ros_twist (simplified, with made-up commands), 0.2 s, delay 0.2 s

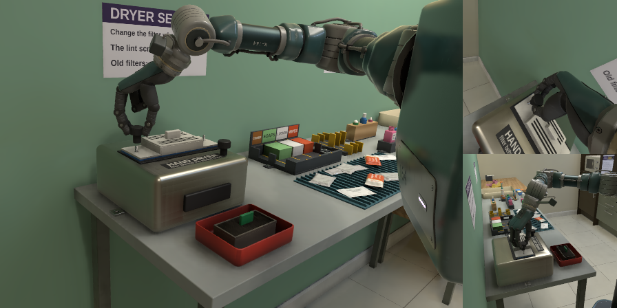R 536 -327 173, 0 0 -100, 100 -9 0, 20, tips 15 28 124, 24 63 125, 6 63 125, -10 42 56, -22 42 51. Base. Camera 215 378 372, 17 -94 -30, -98 -20 8

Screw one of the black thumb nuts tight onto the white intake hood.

twist: {linear: {x: -0.004, y: -0.002, z: -0.014}, angular: {x: 0.00, y: 0.00, z: 0.00}}
gripper: {position: 0.005}
thumb: {thumb_x: 0.000, thumb_y: 0.000, thumb_z: 0.000}
index: {index_x: 0.000, index_y: 0.000, index_z: 0.000}
middle: {middle_x: 0.000, middle_y: 0.000, middle_z: 0.000}
ring: {ring_x: 0.000, ring_y: 0.000, ring_z: 0.000}
little: {little_x: 0.000, little_y: 0.000, little_z: 0.000}
cmd_vel: {linear: {x: 0.000, y: 0.000}, angular: {z: 0.00}}
